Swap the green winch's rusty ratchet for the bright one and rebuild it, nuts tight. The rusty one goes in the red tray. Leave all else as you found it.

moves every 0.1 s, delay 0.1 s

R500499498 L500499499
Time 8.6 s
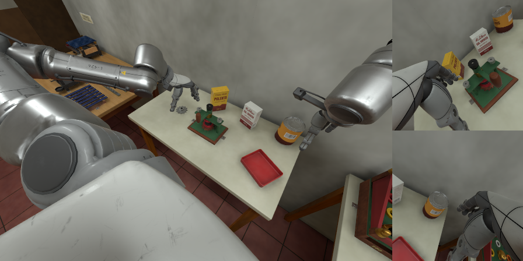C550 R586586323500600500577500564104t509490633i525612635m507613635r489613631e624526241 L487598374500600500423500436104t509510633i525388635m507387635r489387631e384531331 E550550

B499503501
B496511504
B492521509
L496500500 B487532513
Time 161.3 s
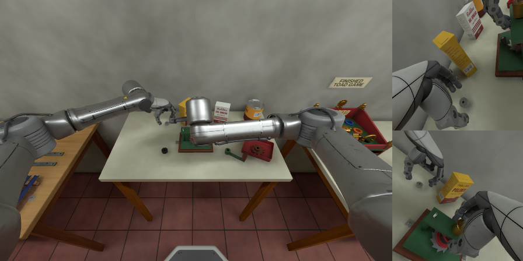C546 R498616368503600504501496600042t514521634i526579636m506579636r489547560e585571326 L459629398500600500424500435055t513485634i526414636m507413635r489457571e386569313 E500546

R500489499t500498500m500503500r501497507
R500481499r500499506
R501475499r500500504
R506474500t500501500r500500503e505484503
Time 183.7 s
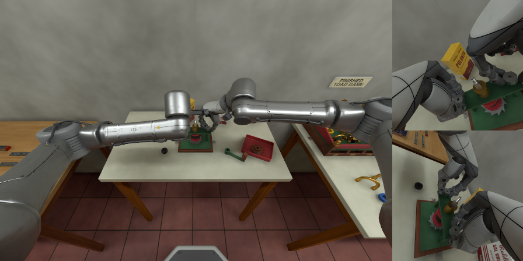C546 R511612368499600500421499561017t515531634i526565636m507565636r489544571e612557316 L484613368500600500514500401013t516465634i525437635m508435635r489457567e401579319 E500546

R499500498501524500500t502522493m499489495r500500497 L499499499500532500500t504466485r500500497
R499499499501525500500t502523492i497489496m500489495r500500497 L499499499500533500500t504466485i495517493r500499497e473485491
R499499499500525500500t502526490i497487495m499487494r500500497 L499499500500533499500t504466485r500499497
R499499499500524500500t503530487i497486494m499486493r500500497 L500499500500531499500t504466485m499516492r500499497
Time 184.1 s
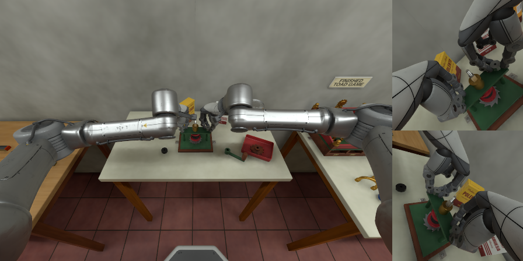C546 R511613368499600500446499584013t516534634i526563635m507563635r489544567e609563316 L484613368499600500469500405011t516465634i527438635m506437635r489456563e391573315 E500546

R499499499500524499500t503533485i497484493m499485492r500500497 L500499499500520499500t504466484i496518492r500499498
R499499499500523499500t503533485r500501497 Lt503466485
R499498500501515500500t503532486m500485492r500501497e488503506 L500499500t503467485i496519492r500498499
Rt503532486r500501497 Lt503467485
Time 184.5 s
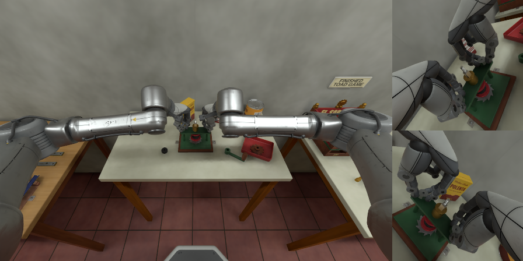C546 R511613368499600500477499597011t516535633i526563635m506562635r489544563e604567319 L484613368500600500448500415010t516464633i527438635m505438635r489455561e387571314 E500546

Rt503533486i496485494r500501498 Lt503467485
Rt503533485 Lt503467485
R499499499500502500500t503533486r500502499 L500499500500502500500t503467485
R499499499500511500500t503533485 L500499500500511500500t503467485
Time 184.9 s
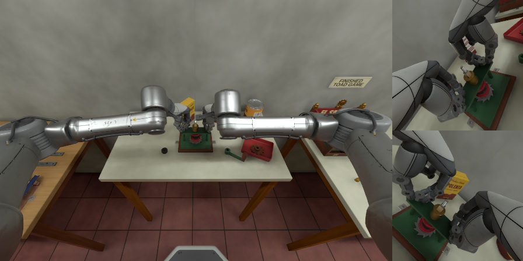C546 R511613368499600501479499598012t516535634i525563635m507562635r489545561e603567319 L484613368501600500448500415010t516465633i527438636m505438635r489453560e387571314 E500546

R499499499500520500500t502533485 L500499499500521500500t503467485m500514493
R499499499500525500500t502533485 L500499500500526500500t503467485
R499499499500525499500t502533485 L500499500500525500500t502467485
R499499500500516499500t502532485 L500498500500516500500t502467485
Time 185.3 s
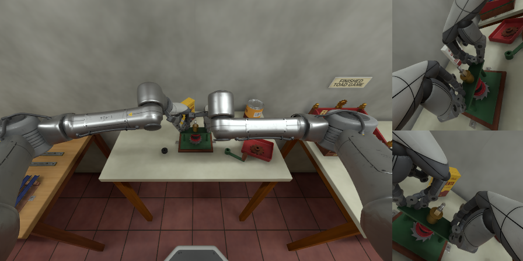C546 R512613368499600501508499600012t516535633i525563635m507563635r489547560e596571322 L484613368500600500426500433010t516464633i527438636m504439635r489453560e384565314 E500546

Rt502532486e493498504 Lt502467485i495520491
Rt502533486 Lt502467485
Rt502533486 Lt502467485
Rt501525490i498488495m499488494 Lt501475490i496516494m501510495
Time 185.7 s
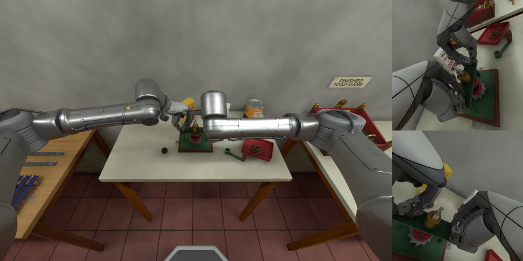C546 R511613368500600501517499599012t516535633i526563635m507563635r489547560e594570323 L484613368501600500420500440010t516464633i526437636m504439635r489453560e384564314 E500546

R499498499t500509498i499496499m500496499 Lt500491497i499505498m501504498
Rt500499500i500501500m500501500 Lt500501500i501500500m500499500
R499498500 Li501500500
Ri499501500 Li500499500m500499500
R500498499t500500499i500501500m500500499 L501498499t500500499m500498500
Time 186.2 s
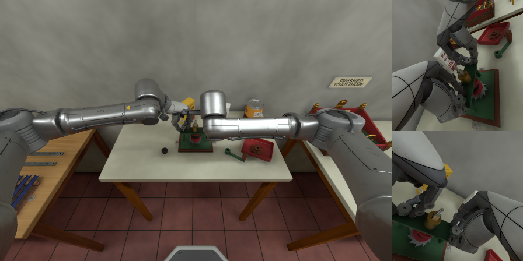C546 R511613368500600501517499599016t515532634i526564635m507565635r489547560e594570323 L484613368501600500420500440014t516467634i527435636m504438635r489453560e384564313 E500546

Rt500498500i500504500m500503500 Lt500502499i499498499m500496500
Rt499495500i500508500m500509500r500499503 Lt499505500i500492499m500491500r500501503
R500499499500497500500t499494500i500509500m500511500r500497506 L500499499500497500500t499508500i499491499m501489500r500501505
R500499499499479500500t499497500i500506500m500507500r500497507 L500499498500480501500t499506501m502493501r500501506
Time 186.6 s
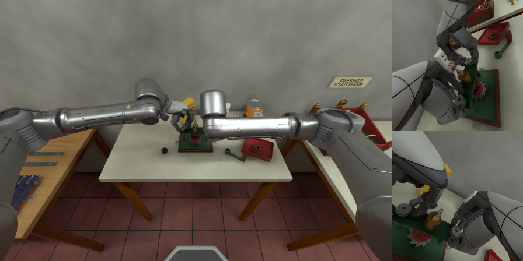C546 R511612368500600501516499599028t515528634i526572635m507573635r489545563e594570323 L484612368501600500421500439027t515472633i526429635m504429635r489454563e384564314 E500546

R501499499499461500500m500502500r500498507 L500500498500461501500t500501501r500501506
R502499498500452500500e538484484 L502499499501452500500r500501505
R502499498500450501500r500500503 L502499499501450500500m501500500r500502504
R501499499500450501500 L501499499501450500500
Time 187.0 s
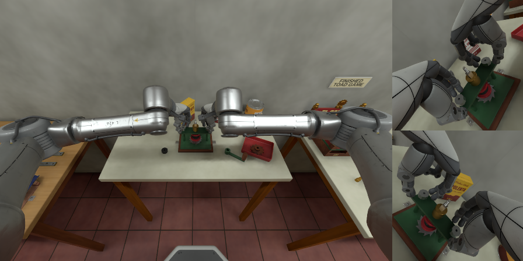C546 R511612368501600500452500588032t515527634i526574635m507575635r489543570e608563317 L484612368501600499473500404031t515473634i525426635m506426636r489456570e392574316 E500546

R501499500500453501500r500500501 L500499499501453501500e541515516
R500498500500471502500 L500499499501471501500r500500501
R500497500500490502500 L500499499500489501500
hold
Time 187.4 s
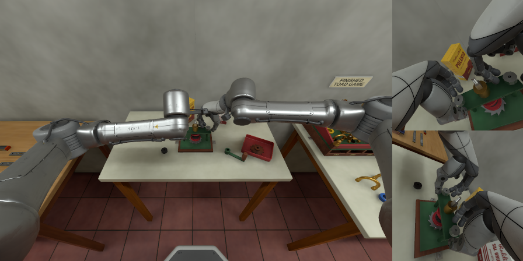C546 R511612368500600500419499559031t515527634i526574635m507575635r489543571e612556316 L484612368501600500518500402031t515473634i525426635m507426635r489457571e403578320 E500546

hold
hold
hold
R500500499
R501500499500499500500 L500499500
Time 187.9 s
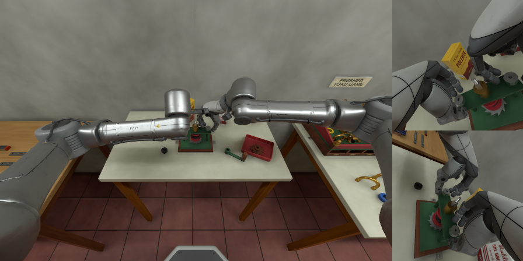C546 R511612368499600500419499559031t515527634i526574635m507575635r489543571e612556316 L484612368500600500518500402031t515473634i525426635m507426635r489456571e403578320 E500546

hold
R500499499
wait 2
R499500499t500502500i500498500m500497500 L500500498t501496500i500502501m500504500
R498500499t501504500i500497500m500496500 Lt501494500i500503501m500505500
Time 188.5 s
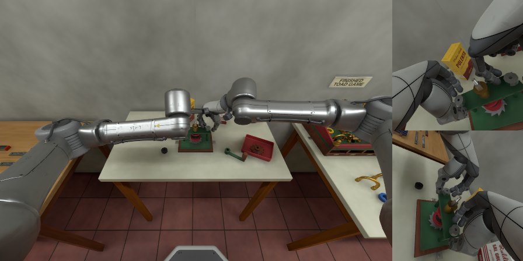C546 R511612368499600500419499558031t515527634i526574635m507574635r489543571e612556316 L484612368500600500518500402029t515472634i525426635m507427636r489456571e403578320 E500546

Ri500497500m500496500 Li500504500m500505500
Rt500503500i500497500m500495500 Lt501495500i500506500m500506500
Rt500503500i500497500m500496500 Lt501496500i500506500m500506500
Ri500497500m500495500 Lt500501500i500505500m500506500
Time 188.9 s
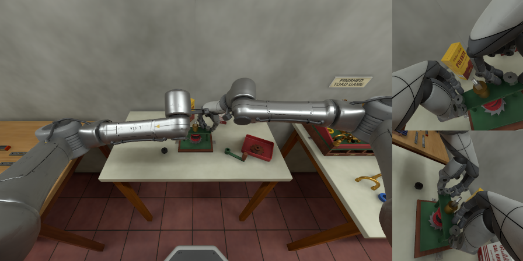C546 R511612368499600500419499558022t515531634i526570635m507568635r489543571e612556316 L484613368500600500518500402018t516467635i525432636m507433636r489456571e403578320 E500546

Rt500498500i500496500m500495500 Li500506499m500500499
Rm500495500 Li500506500m500500499
Ri500496500m499500500 Lt501492498i500503499m500505498
Ri500496501 Lt502481495i498508497m499511496r500500497
